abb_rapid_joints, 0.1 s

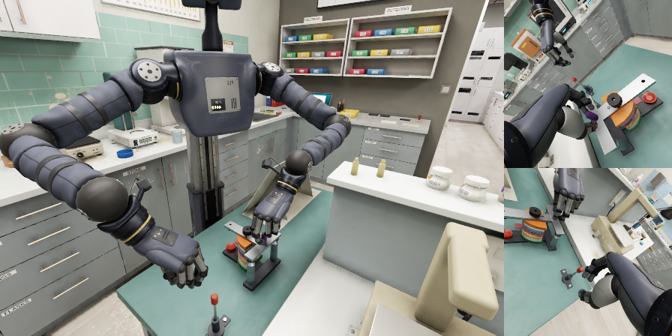R joints 35 64 -47 98 90 -53 -38, 500 -300 172, 0 1 -100, 56 83 1, 23, tips 15 28 124, 23 66 125, 6 66 125, -10 40 66, -21 39 60. L joints 59 25 -86 98 65 -43 -8, 453 -60 141, 3 -7 -100, -19 98 -7, 21, tips 15 -29 125, 24 -65 126, 6 -65 125, -10 -41 63, -22 -40 57. Torso joints 904. Base. Camera 867 -377 566, -77 51 -39, 55 84 1
T_ROB_R: MoveAbsJ [34.8,64.5,-47.1,98.4,90.3,-52.8,-38.1], vmax, fine, tool0;
T_ROB_R: g_MoveTo 23.0;
T_ROB_R: Set_thumb [14.8,27.6,124.3];
T_ROB_R: Set_index [23.3,65.6,125.1];
T_ROB_R: Set_middle [6.5,65.6,124.9];
T_ROB_R: Set_ring [-9.7,40.4,65.8];
T_ROB_R: Set_little [-21.1,39.1,59.6];
T_ROB_L: MoveAbsJ [59.1,25.2,-86.2,97.7,65.2,-43.4,-8.2], vmax, fine, tool0;
T_ROB_L: g_MoveTo 21.0;
T_ROB_L: Set_thumb [15.0,-28.8,124.8];
T_ROB_L: Set_index [24.2,-65.1,125.6];
T_ROB_L: Set_middle [6.4,-64.7,125.4];
T_ROB_L: Set_ring [-9.9,-41.0,62.6];
T_ROB_L: Set_little [-21.7,-39.8,56.8];
Set_torso [904.2];
Set_base [0.0,0.0,0.0];

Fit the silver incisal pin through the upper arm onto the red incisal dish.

T_ROB_R: g_MoveTo 23.4;
T_ROB_R: Set_thumb [15.0,27.4,124.4];
T_ROB_R: Set_index [23.3,65.8,125.2];
T_ROB_R: Set_middle [6.4,65.8,124.9];
T_ROB_R: Set_ring [-9.8,40.4,65.9];
T_ROB_R: Set_little [-20.9,39.1,59.7];
T_ROB_L: g_MoveTo 20.8;
T_ROB_L: Set_thumb [14.9,-29.0,124.8];
T_ROB_L: Set_index [24.1,-65.0,125.6];
T_ROB_L: Set_middle [6.4,-64.5,125.3];
T_ROB_L: Set_ring [-9.9,-41.0,65.7];
T_ROB_L: Set_little [-20.7,-38.8,59.7];
